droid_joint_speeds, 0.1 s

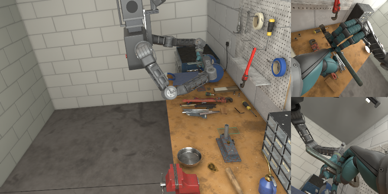R joints 21 24 -18 91 125 -65 -79, 516 -55 381, 9 90 -44, 5 43 90, 30, tips 15 18 124, 20 63 125, 4 63 125, -12 66 121. L joints 64 28 -69 88 103 -77 42, 450 -24 342, -80 -33 -50, -60 54 59, 0, tips 25 -84 87, 31 -142 99, 5 -40 64, -10 -37 59. Torso joints 693. Camera -38 -1742 1061, 3 88 -48, 99 -9 -11

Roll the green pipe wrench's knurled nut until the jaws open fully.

[-0.01, 0.02, 0.01, 0.01, 0.00, -0.01, 0.01, 0.84, 0.000, 0.000, 0.000, 0.000, 0.000, 0.000, 0.000, 0.000, 0.000, 0.000, 0.000, 0.000, -0.01, -0.02, -0.01, -0.01, -0.01, 0.02, 0.00, 1.00, 0.000, 0.000, 0.000, 0.000, 0.000, 0.000, 0.000, 0.000, 0.000, 0.000, 0.000, 0.000, -0.001]
